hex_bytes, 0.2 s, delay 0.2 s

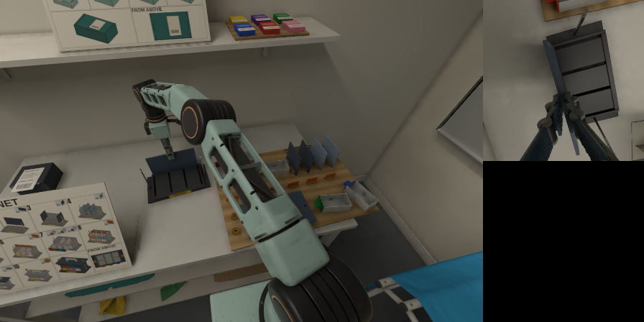R -297 617 610, 1 100 0, 32 -1 -95, 5. Base. Head -12 47. Camera 739, 0 73 68, 100 0 0

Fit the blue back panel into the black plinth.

7FF801833800800800FFF800800800800800
